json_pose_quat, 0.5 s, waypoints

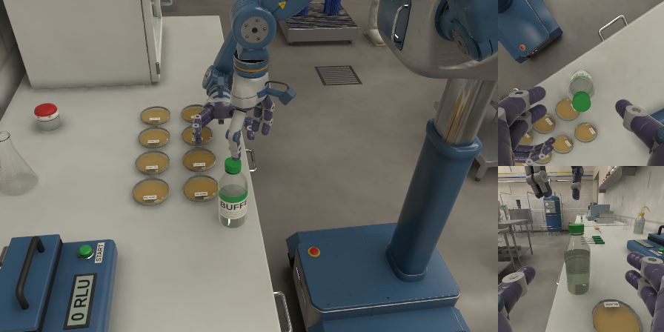R 589 130 137, 2 100 -5, 100 -2 3, 105, tips 0 -62 145, 12 60 147, -12 60 147. L 554 288 240, 0 0 -100, 58 81 0, 80, tips 0 49 145, 12 -48 147, -12 -48 147. Camera 654 967 751, -11 -76 -64, -99 13 3
{"right": {"position": [0.589, 0.130, 0.137], "rotation": [0.476, -0.510, -0.515, -0.498], "gripper": 0.105, "thumb": [0.000, -0.062, 0.145], "index": [0.012, 0.060, 0.147], "middle": [-0.012, 0.060, 0.147]}, "left": {"position": [0.554, 0.288, 0.240], "rotation": [0.000, -0.307, -0.952, 0.001], "gripper": 0.080, "thumb": [0.000, 0.049, 0.145], "index": [0.012, -0.048, 0.147], "middle": [-0.012, -0.048, 0.147]}}

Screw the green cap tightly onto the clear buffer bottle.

{"right": {"position": [0.588, 0.131, 0.138], "rotation": [0.475, -0.510, -0.515, -0.499], "thumb": [0.000, -0.062, 0.146], "index": [0.012, 0.060, 0.146]}, "left": {"position": [0.550, 0.290, 0.241], "rotation": [0.000, -0.306, -0.952, 0.000]}}
